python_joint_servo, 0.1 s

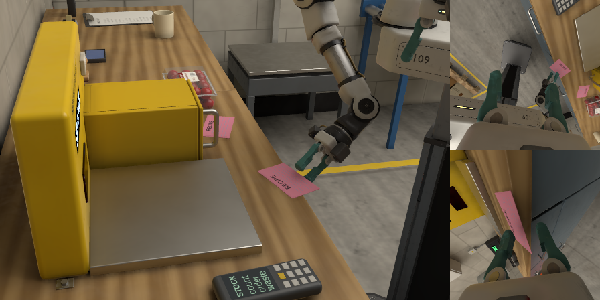R joints 111 101 4 128 -56 -67 35, 206 -297 891, 73 -34 -59, -54 25 -81, 36. L joints -39 11 2 114 -1 55 41, 335 -59 1236, 0 0 -100, 0 -100 0, 72. Torso joints 873. Camera 1154 65 1486, -75 -46 -48, -53 85 3
right.servo_j([1.938, 1.767, 0.076, 2.226, -0.970, -1.169, 0.608])
right.gripper.move(0.036)
left.servo_j([-0.675, 0.197, 0.038, 1.986, -0.009, 0.960, 0.718])
left.gripper.move(0.072)
torso.move(0.873)

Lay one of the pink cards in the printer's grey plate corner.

right.servo_j([1.924, 1.775, 0.121, 2.214, -0.924, -1.151, 0.598])
right.gripper.move(0.028)
